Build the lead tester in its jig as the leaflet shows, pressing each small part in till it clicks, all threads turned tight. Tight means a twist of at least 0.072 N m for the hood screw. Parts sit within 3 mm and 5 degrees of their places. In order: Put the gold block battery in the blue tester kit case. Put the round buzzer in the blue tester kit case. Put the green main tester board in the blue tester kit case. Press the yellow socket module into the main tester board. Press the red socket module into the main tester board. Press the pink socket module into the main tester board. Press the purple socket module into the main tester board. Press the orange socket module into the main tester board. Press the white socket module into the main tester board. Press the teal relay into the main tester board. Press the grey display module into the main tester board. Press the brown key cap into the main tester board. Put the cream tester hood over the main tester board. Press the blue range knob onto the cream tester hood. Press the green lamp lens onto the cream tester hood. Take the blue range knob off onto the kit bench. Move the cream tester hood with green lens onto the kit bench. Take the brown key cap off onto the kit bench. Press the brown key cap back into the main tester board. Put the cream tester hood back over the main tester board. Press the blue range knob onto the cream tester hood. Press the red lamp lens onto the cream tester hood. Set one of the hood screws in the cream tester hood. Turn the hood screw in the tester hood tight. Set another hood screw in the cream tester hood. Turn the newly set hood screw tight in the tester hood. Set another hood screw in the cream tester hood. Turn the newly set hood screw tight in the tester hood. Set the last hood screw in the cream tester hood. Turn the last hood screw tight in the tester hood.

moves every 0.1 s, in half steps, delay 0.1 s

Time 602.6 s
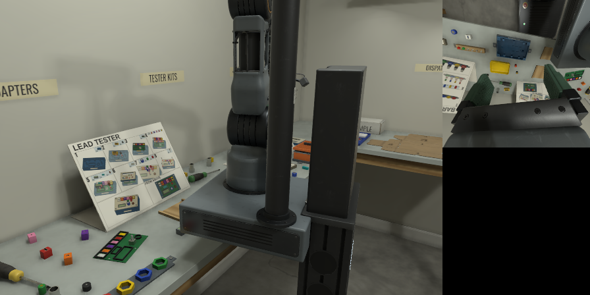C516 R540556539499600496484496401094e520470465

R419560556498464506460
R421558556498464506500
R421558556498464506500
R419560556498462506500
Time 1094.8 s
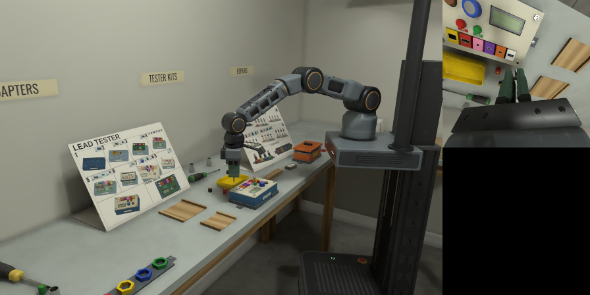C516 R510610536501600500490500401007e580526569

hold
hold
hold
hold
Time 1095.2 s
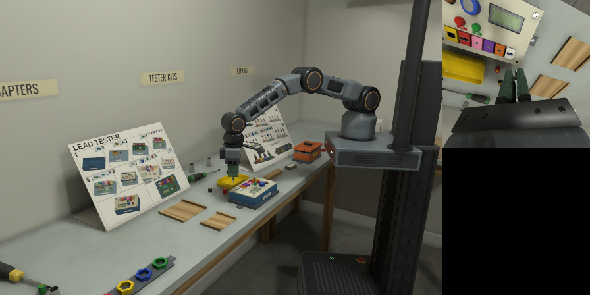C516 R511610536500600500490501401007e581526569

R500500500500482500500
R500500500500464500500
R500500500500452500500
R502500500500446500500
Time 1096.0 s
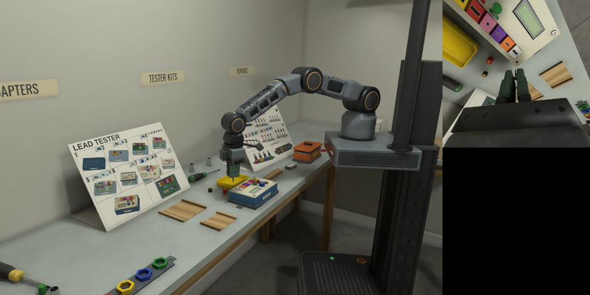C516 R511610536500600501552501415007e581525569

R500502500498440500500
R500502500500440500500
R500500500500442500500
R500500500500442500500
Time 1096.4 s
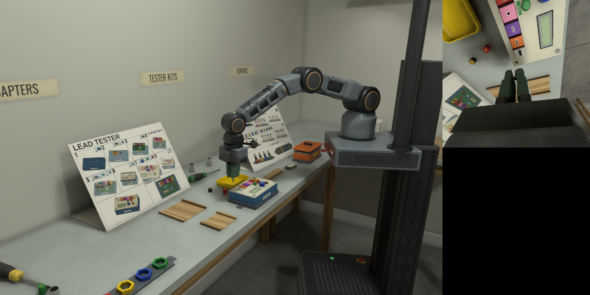C516 R511610536500600500584500445007e581526569

R500500500500442500500
R500502500500442500500
R500502500500442500500
R500500500500444500500
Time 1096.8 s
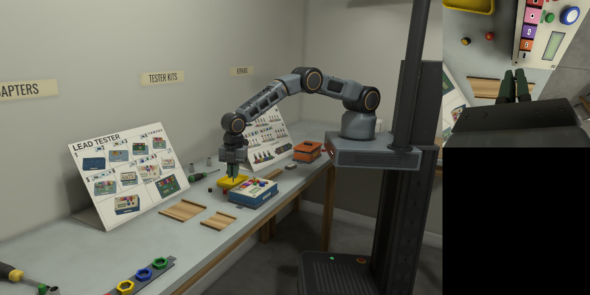C516 R511611536500600500598500480007e581526569

R500500500500450500500
R500502500500460500500
R500510500500476500500
R500514500500490500500
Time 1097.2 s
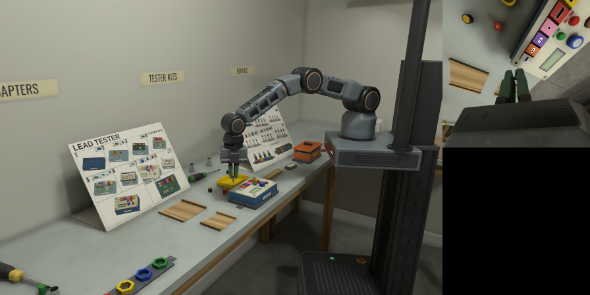C516 R511611536500600500599500513007e581527568

R502512500500496500500
hold
hold
hold
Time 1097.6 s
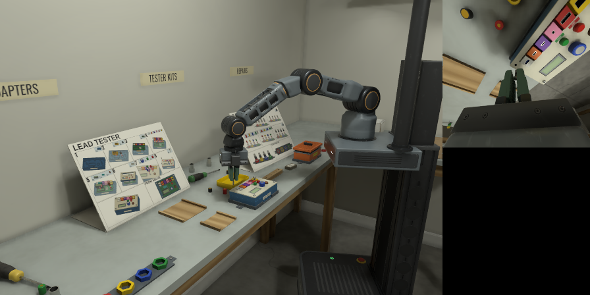C516 R511613536500600500599500516007e580527568

hold
R498512500
R498522500500502498500
R500524500
R500518500
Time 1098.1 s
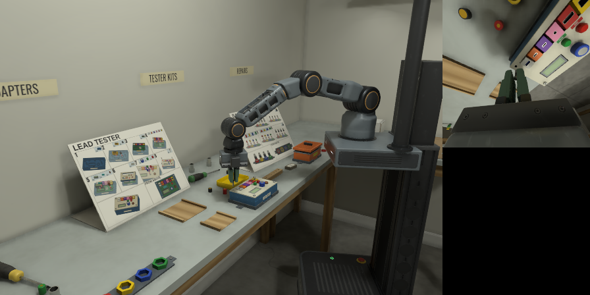C516 R511617536501600501599499515007e580530568

hold
hold
R500500502
hold
hold
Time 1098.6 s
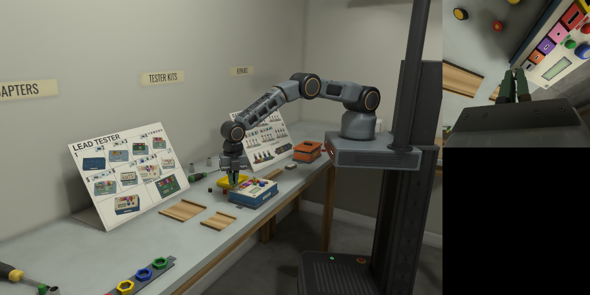C516 R511618536501600501599499515007e579531568

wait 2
R500502500
R500504500500500498500
R500504500
R500504498
R500504498
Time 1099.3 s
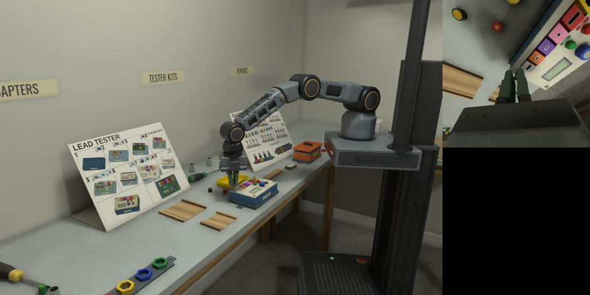C516 R511619536502600501599498515007e579532568

R500508500
R500510500
R500510500
R500512500
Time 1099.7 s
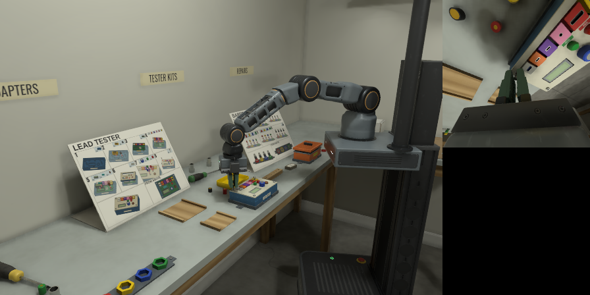C516 R511620535502600501599498515007e579534568

R500512502
R500512502
R500510500
R498508500
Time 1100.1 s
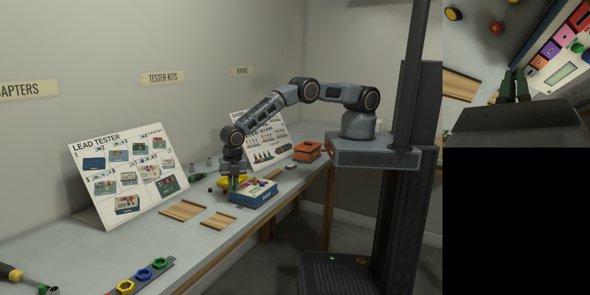C516 R511623536502600500599498515007e579536568

R500500500500500500500
hold
hold
hold
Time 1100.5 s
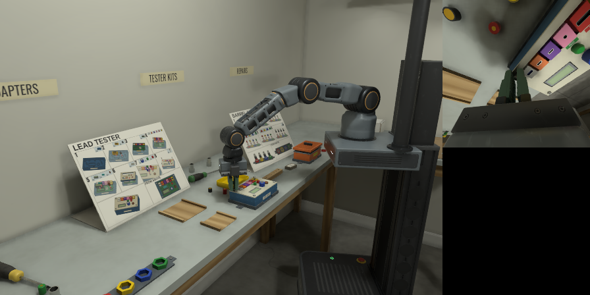C516 R511623536502600500599498515007e579535568

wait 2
R500500500500546500500
R500500500502592500500
R500500500504610500500
R500500500504612500500
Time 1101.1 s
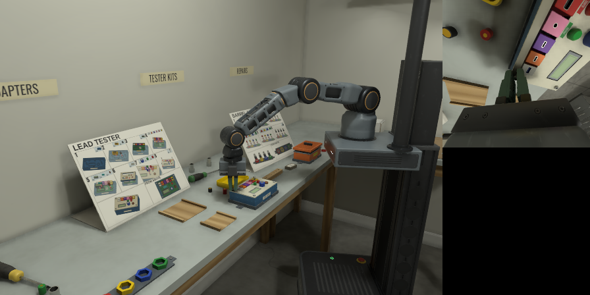C516 R511623536502600501593498463007e579535568

R500500500502612500500
R500500500502612500500
R498500500502612500500
R498500502504612500500
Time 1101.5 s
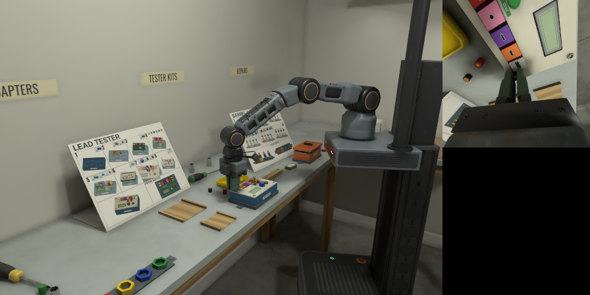C516 R511623536502600500545499411007e579535568

R498500502504612500500
R498500502504612500500
R500500502504612500500
R500500502504612500500
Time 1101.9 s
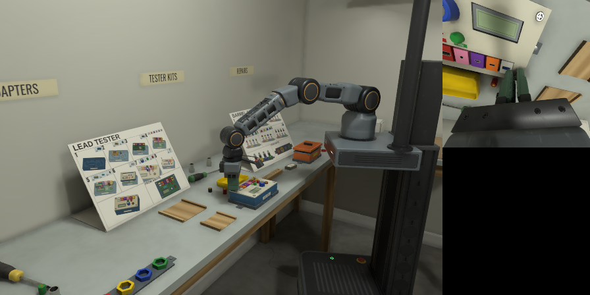C516 R511623535503600500465501406007e579536568

R500500502504614500500
R500500502504614500500
R500500502504612500500
R500500502504612500500
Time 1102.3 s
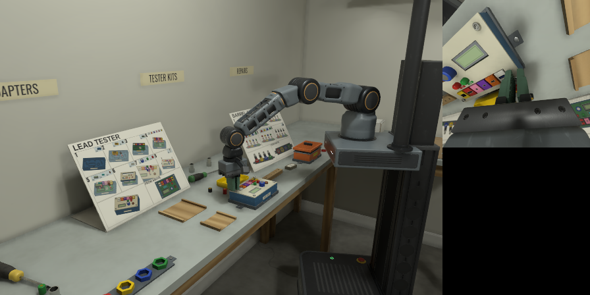C516 R511623535503600500407502462007e579535568

R500500502504612500500
R500500504504612500510
R500500504504612500505
R500500502504596500500
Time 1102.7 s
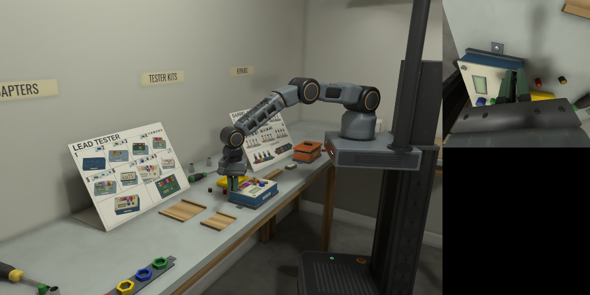C516 R511623535502600500414502552007e579535568

R500500502502518500500
R500500502498432500500
R500500500498390500500
R500498500498382500500
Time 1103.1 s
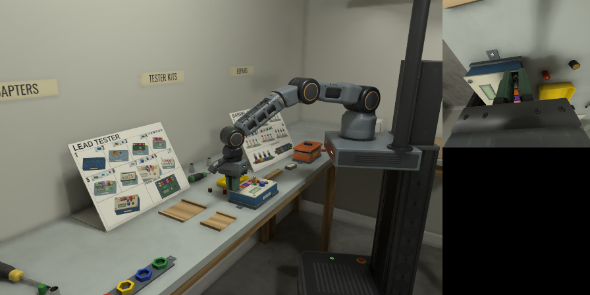C516 R511623536502600500407502538012e579536568

R502500500496380500500
R500500500496380500500
R500500500498382500500
R500500500498382500500
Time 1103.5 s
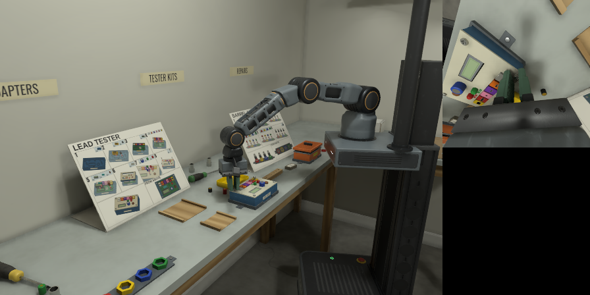C516 R511623536502600500412502453012e579535568

R500500500496382500500
R500500500496380500500
R500500500498380500500
R500500500498382500500
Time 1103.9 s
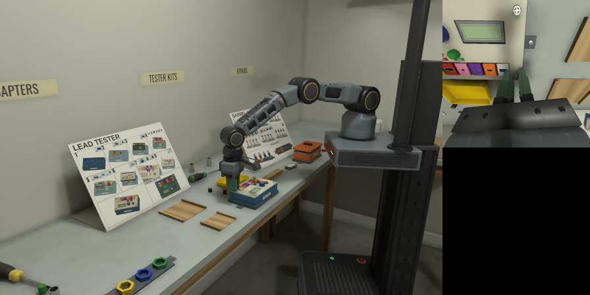C516 R511623536502600500491500400012e579535568

R500500500498382500500
R500498502498380500500
R500498500498380500500
R500500500496380498500
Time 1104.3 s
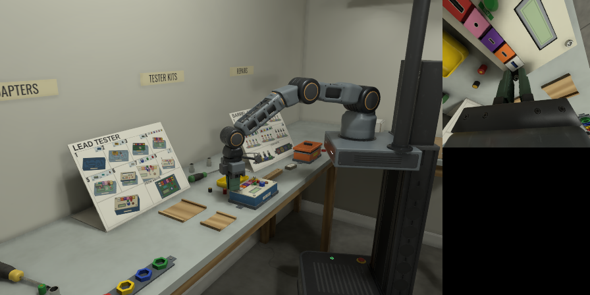C516 R511623536502600501570499429012e579535568

R500500500496382498500
R500500500496382500500
R500500500498380502500
R500500500498380500500
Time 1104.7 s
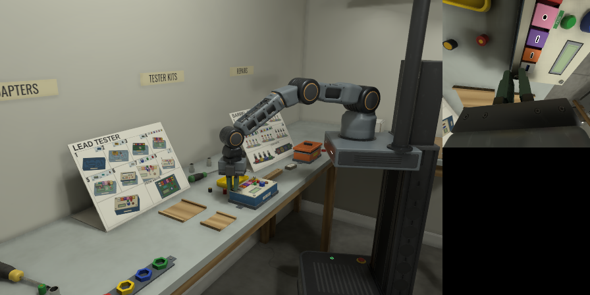C516 R511623536503600500600497497012e579536568

R500500500496382500500
R500500500496382500500
R500500502498380500500
R500500500498380500487
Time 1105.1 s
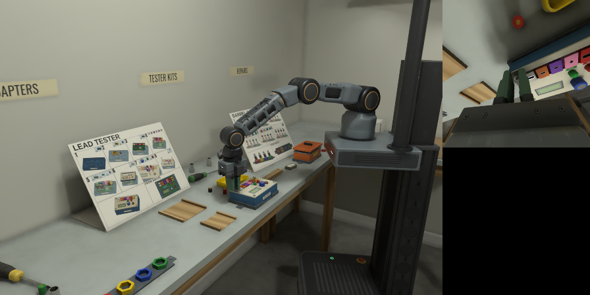C516 R511623536502600501557498582012e579536568

R500500500496382500500
R500500500496390500500
R500498500498430500500
R500500500500472500500
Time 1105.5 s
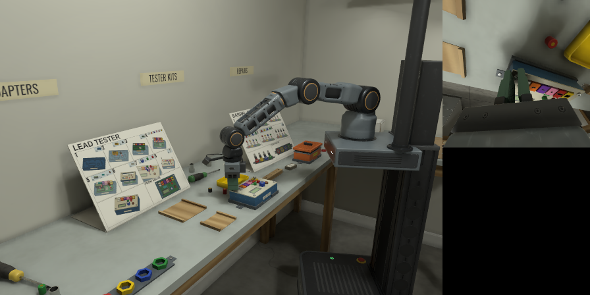C516 R511623536502600500488500599007e579536568

hold
hold
hold
hold
R500500500500550500500
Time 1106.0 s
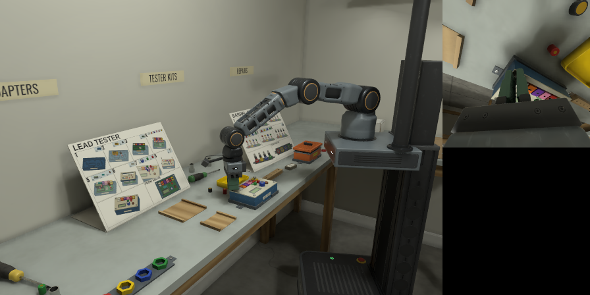C516 R511623536502600501485500599007e579536568

R500500500502598500500
R500500500504618500500
R500500500504618500500
R500500500504620500500
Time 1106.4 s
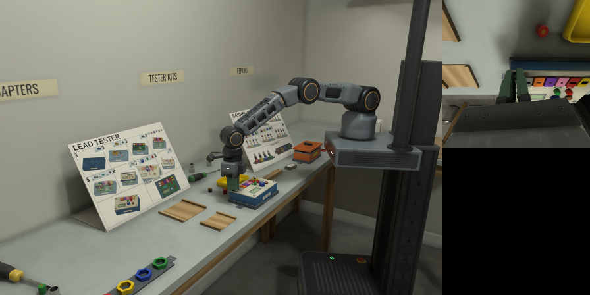C516 R511623536502600500559499581007e579535568

R500500500504620500500
R500500500504618500500
R500500500504618500500
R500500500502620500500
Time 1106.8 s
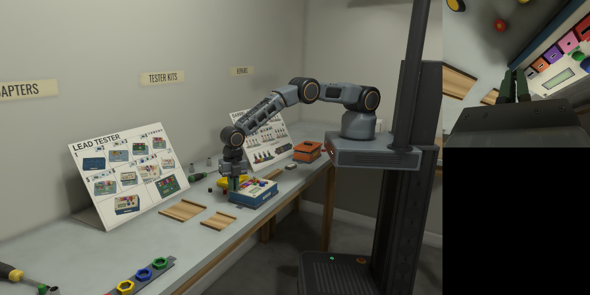C516 R511623536502600501600498506007e579535568

R500500500502620500500
R500500500502620500500
R500500500504618500500
R500500500504618500500
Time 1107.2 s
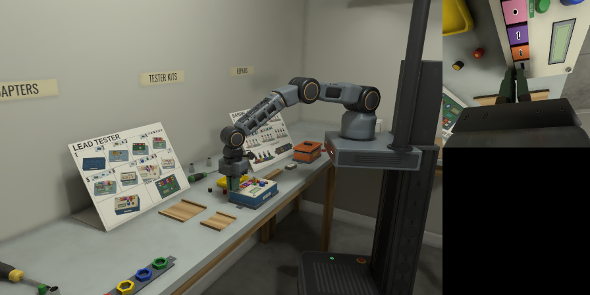C516 R511623536502600501568499427007e579535568

R498498500502620500500
R498498500502620500500
R498498502502620500500
R498498502504620500500
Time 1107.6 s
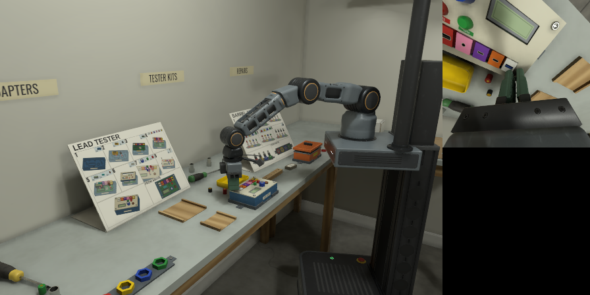C516 R511623536503600500476501403007e579536568

R498498502504618500500
R498498502504618502500
R498498502504620502500
R500498502504620500500
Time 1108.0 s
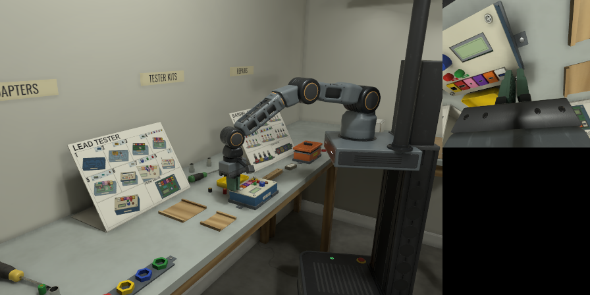C516 R511623535502600500416502447007e579535568

R500498502504618500500
R500498502504618500500
R500498502504620500510
R500498502504620500505
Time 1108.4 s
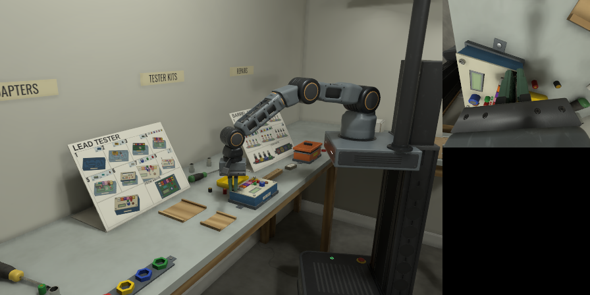C516 R511623535502600500409502541007e579535568

R500498502502602500500
R500498502500522500500
R500500500498434500500
R500502500498390500500
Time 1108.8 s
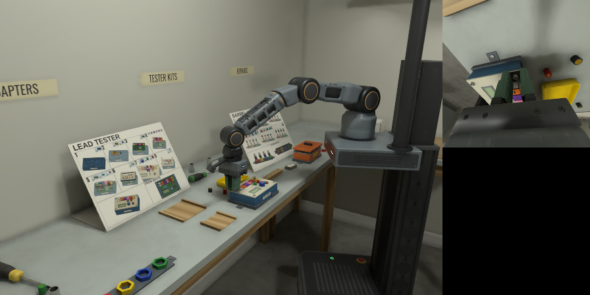C516 R511623536502600500408502538012e579535568

R502500500498382500500
R502500500498380500500
R500500500498380500500
R500500500496382500500
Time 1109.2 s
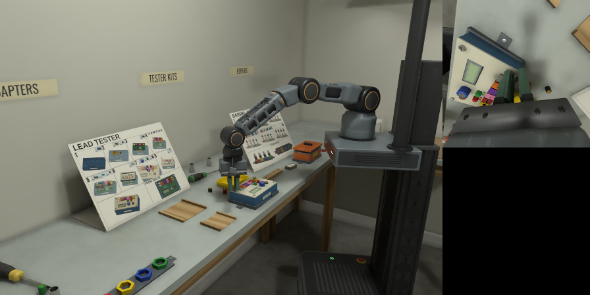C516 R511623536502600501407502463012e579535568

R500500500496382498500
R500500500498380500500
R500500500498380500500
R500498500496382500500
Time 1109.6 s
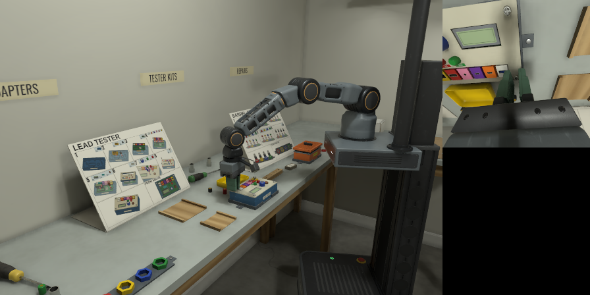C516 R511623536502600501479501402012e579535568

R500500500496382500500
R500500500498380500500
R500500500498380500500
R500500500496382500500
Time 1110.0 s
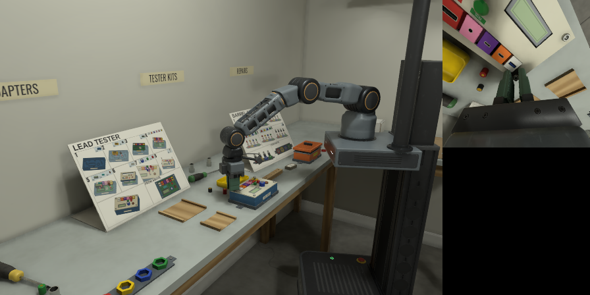C516 R511623536502600501553499415012e579535568

R500500502496382500500
R500498502498380500500
R500498500498380500500
R500500498498382500500
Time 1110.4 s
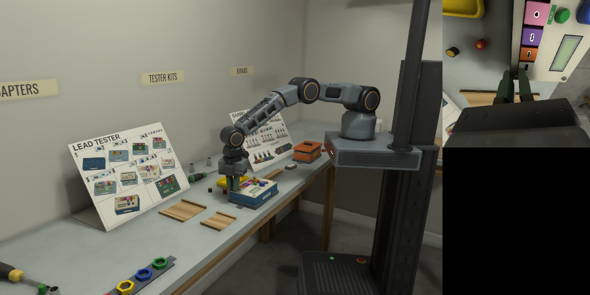C516 R511623536502600500599498486012e579535568

R500502500498382500500
R500500500496380500500
R500500500496380500500
R500500500498382500500
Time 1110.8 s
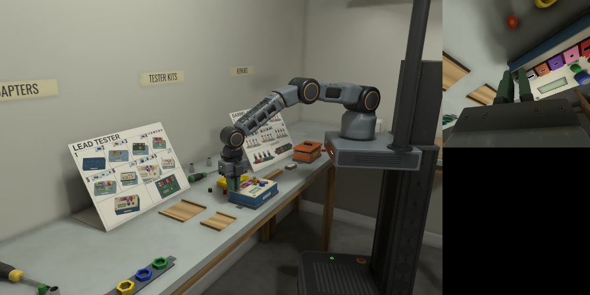C516 R511623536502600500574498567012e579535568

R500500500498382500488
R500498500496380500500
R500498502496388500500
R500500502498430500500
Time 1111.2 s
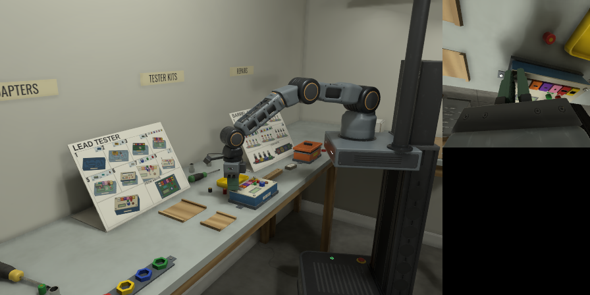C516 R511623536502600500498500600008e579535568

R500500500500474500500
hold
hold
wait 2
R500500500502548500500
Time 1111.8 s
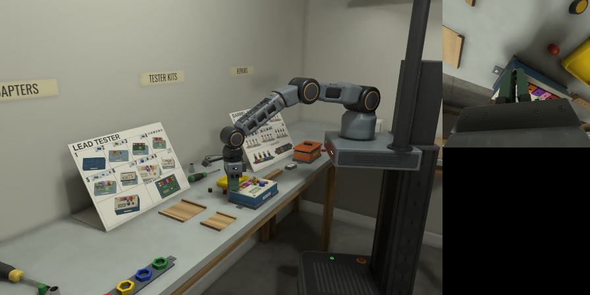C516 R511623536502600500490500599007e579536568

R500500500502598500500
R500500500502618500500
R500500500504618500500
R500500500504618500500
